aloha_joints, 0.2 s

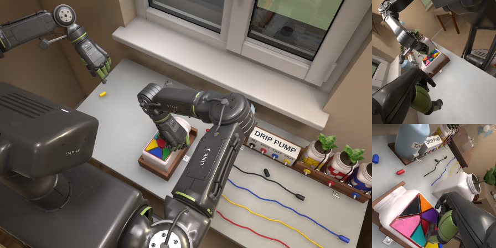R joints 94 2 -117 90 -79 90 -13, 378 -19 110, -21 18 -96, 3 -98 -19, 22, tips 17 21 106, 17 73 107, 6 43 72, -10 40 64, -22 39 58. L joints 93 63 -98 87 128 -79 -84, 444 302 224, 0 0 -100, 21 98 0, 22, tips 15 -21 124, 15 -73 126, 6 -44 74, -9 -40 66, -21 -39 59. Torso joints 442. Base. Camera -13 -288 1032, 45 24 -86, 46 -89 0
[1.624, 1.106, -1.705, 1.511, 2.238, -1.383, -1.469, 0.23, 0.015, -0.021, 0.124, 0.015, -0.073, 0.126, 0.006, -0.044, 0.074, -0.009, -0.040, 0.066, -0.021, -0.039, 0.059, 1.641, 0.036, -2.048, 1.566, -1.382, 1.577, -0.223, 0.23, 0.017, 0.021, 0.106, 0.017, 0.073, 0.107, 0.006, 0.043, 0.072, -0.010, 0.040, 0.064, -0.022, 0.039, 0.058, 0.442, 0.000, 0.000, 0.000]

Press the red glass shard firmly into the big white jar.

[1.624, 1.106, -1.705, 1.511, 2.238, -1.383, -1.469, 0.23, 0.015, -0.021, 0.124, 0.015, -0.072, 0.126, 0.006, -0.044, 0.075, -0.009, -0.040, 0.067, -0.021, -0.039, 0.059, 1.641, 0.037, -2.048, 1.566, -1.382, 1.577, -0.223, 0.23, 0.016, 0.021, 0.106, 0.016, 0.073, 0.107, 0.006, 0.043, 0.073, -0.010, 0.040, 0.066, -0.021, 0.039, 0.059, 0.442, 0.000, 0.000, 0.000]
